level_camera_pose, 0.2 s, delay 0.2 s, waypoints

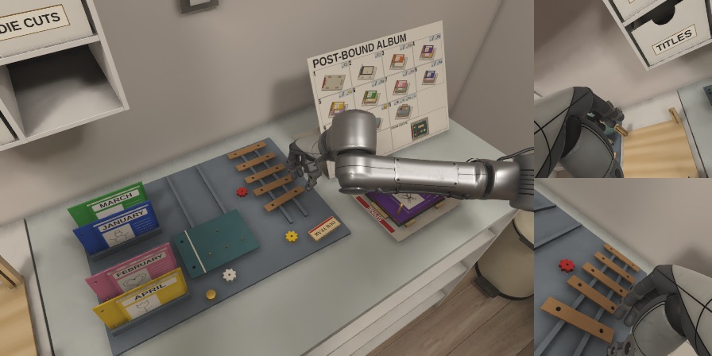R 84 631 572, 0 100 -3, -51 2 86, 29, tips 15 28 134, 25 73 136, 6 73 135, -11 73 131. L -396 307 127, 0 100 0, 81 0 -59, 104, tips 9 10 133, 25 -112 135, 7 -113 135, -11 -113 131. Base. Camera 1473, 0 74 67, 100 0 0
R521658393500600497449502586029t500500500i500500500m500500500r500500500 L401577282500600500581500441104t500500500i500500500m500500500r500500500 B500500500

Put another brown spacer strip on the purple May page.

R520658393500600500449500586029
